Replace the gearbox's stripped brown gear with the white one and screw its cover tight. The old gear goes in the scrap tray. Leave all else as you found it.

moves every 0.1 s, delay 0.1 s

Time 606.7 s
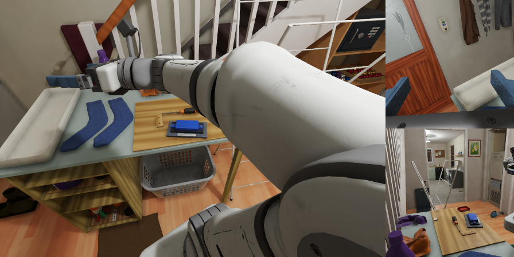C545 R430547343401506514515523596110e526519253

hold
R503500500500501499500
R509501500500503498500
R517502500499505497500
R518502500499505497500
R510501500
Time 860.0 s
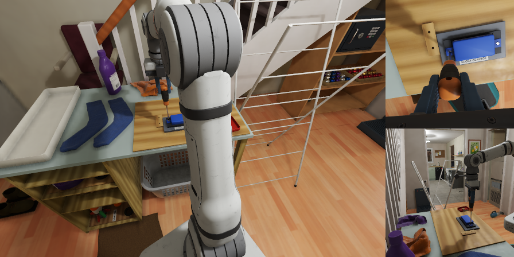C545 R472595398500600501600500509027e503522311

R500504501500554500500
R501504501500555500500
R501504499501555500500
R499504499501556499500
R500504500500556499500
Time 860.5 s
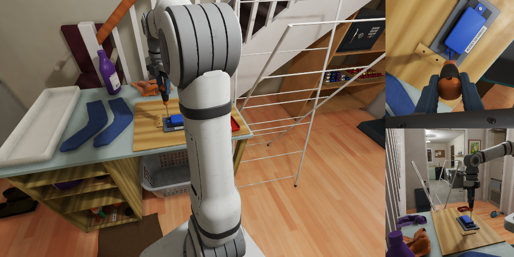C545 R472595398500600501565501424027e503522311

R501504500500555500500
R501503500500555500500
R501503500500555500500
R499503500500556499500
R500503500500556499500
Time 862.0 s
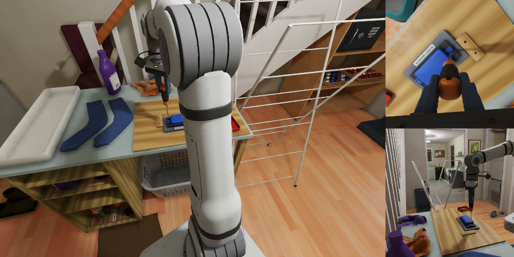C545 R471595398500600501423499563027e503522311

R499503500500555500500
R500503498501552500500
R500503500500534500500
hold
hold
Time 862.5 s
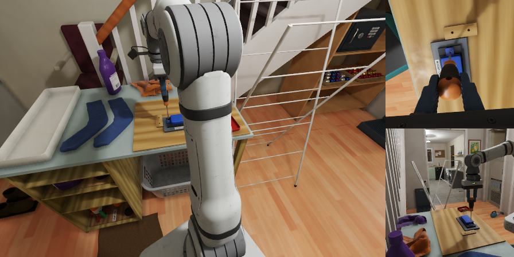C545 R471595398500600500490500600027e503522311

R499503499500501500500
hold
hold
R500499500
R501496500499497501500
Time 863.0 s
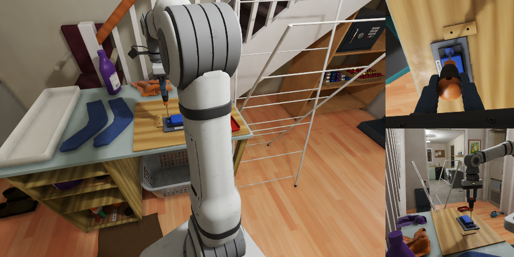C545 R471595398501600501491499600027e503522311

R501495500499479501500
R499497499500459500500
R499499499500448500500
R499499500499446500500
R500499500499446500500
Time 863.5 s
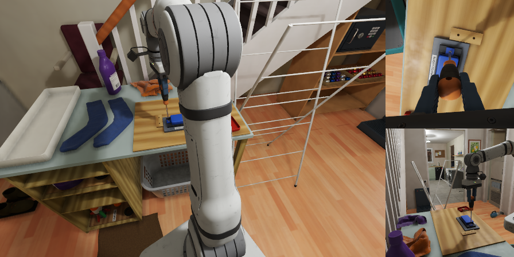C545 R471594397500600500436500577027e503522311

R500500500499446500500
R502500500499446501500
R502500501499446501500
R500500499500445500500
R499500499500445500500
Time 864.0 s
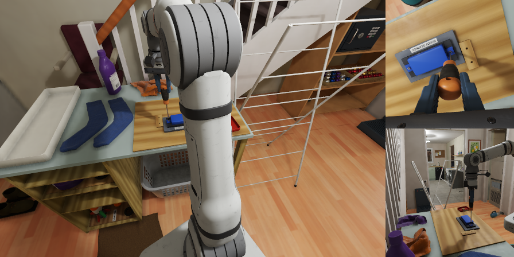C545 R472594397500600500401500490027e503522311

R500499501499446500500
R500500501499446500500
R501500501499446501500
R501499499500446501500
R500500500500446500500
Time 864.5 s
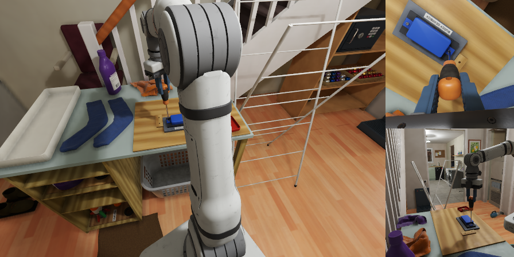C545 R472593398500600500454500411027e503522311

R499500499500446500500
R499500501499446500500
R500499501499446500500
R500499501499445500500
R501500500499445501500
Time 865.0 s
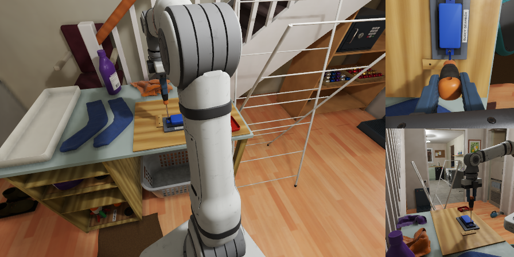C545 R471594398500600500548500413027e503522311

R501500500499446501500
R501500499500446501500
R498500499500446500500
R499500499500449500500
R499504499500468500500
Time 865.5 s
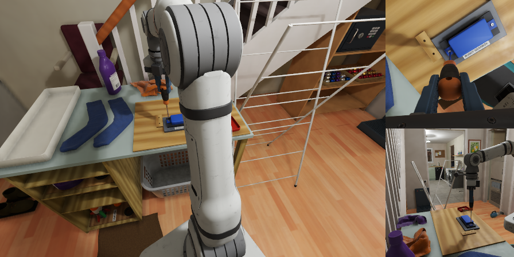C545 R471594398500600500600500492027e503522311

R500507500500491500500
R500506500500520500500
R500504500500542500500
R500504501500553500500
R500504501500555500500
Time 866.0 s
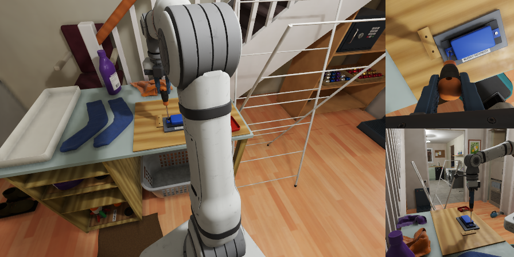C545 R471595398500600501596500472027e503522312

R501504501500555500500
R501504499501555500500
R501504499501555500500
R501504500500555500500
R500504499500555500500
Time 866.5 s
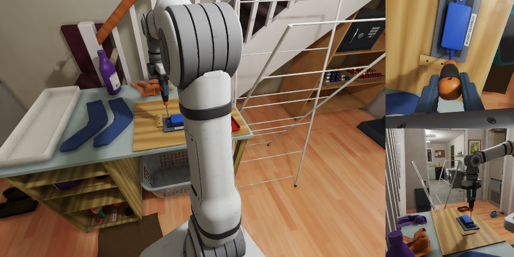C545 R472595398500600501530501405027e503522311

R499504500500556499500
R499504499500556499500
R500504501499555500500
R500504500500555500500
R500504499500555500500
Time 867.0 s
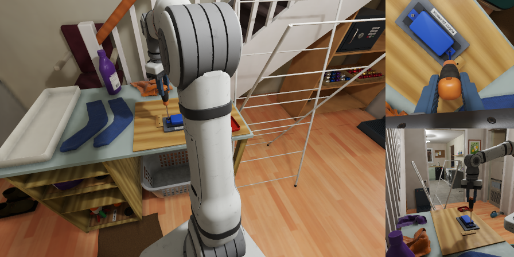C545 R471595398500600500437501422027e503522312

R500504499500555500500
R500504499500556500500
R500504499500556500500
R500504499500555500500
R499504500500555500500
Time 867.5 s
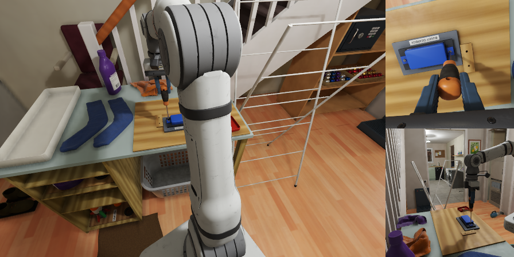C545 R471595398500600501400500510027e503522311

R499503500500555500500
R499503500500555500500
R501503500500556501500
R501503500500556501500
R499503500500552500500
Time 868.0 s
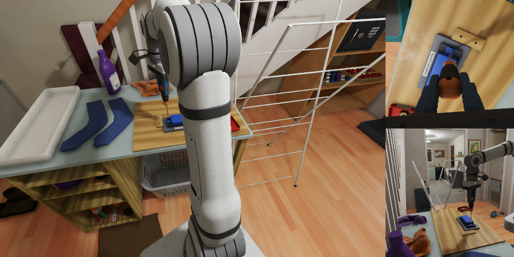C545 R472595398500600500453500588027e503522311

R499503500500533500500
R499503499500513500500
hold
hold
R500499500
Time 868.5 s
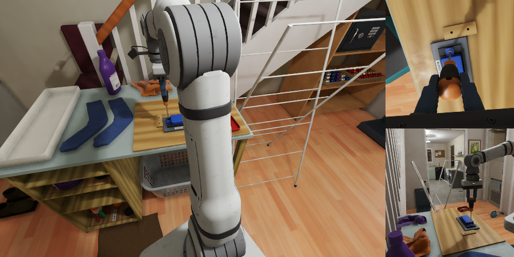C545 R471595398501600501490499600027e503522311

R500496500499497501500
R500495500499479501500
R501497499500459501500
R500499499500448500500
R500500500499446500500
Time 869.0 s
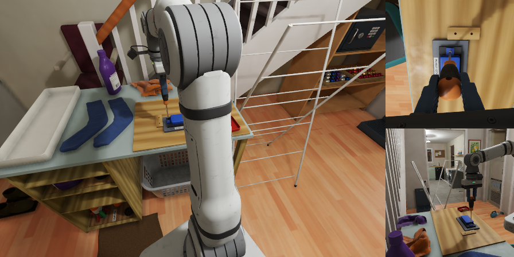C545 R472594397500600500453500588027e503522311

R500500501499446500500
R500500501499446500500
R500499498500446500500
R499500500499446500500
R502500501499446501500
